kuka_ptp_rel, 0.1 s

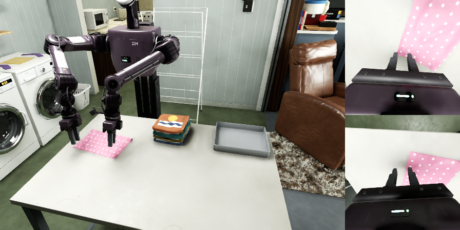R joints 102 21 -124 73 -55 14 49, 620 -132 866, 16 9 -98, -98 -11 -17, 29. L joints 100 13 -118 73 -58 8 69, 610 56 872, 21 -8 -98, -97 -11 -20, 26. Torso joints 705. Base. Camera 1370 522 1513, -84 -19 -51, -21 98 -1

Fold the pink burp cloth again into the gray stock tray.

R: PTP_REL {A1 0.76, A2 -0.30, A3 -1.49, A4 0.26, A5 1.04, A6 1.23, A7 -1.91}
L: PTP_REL {A1 -0.25, A2 0.47, A3 0.98, A4 1.83, A5 -0.31, A6 -1.69, A7 3.47}
L: GRIP(29.4)
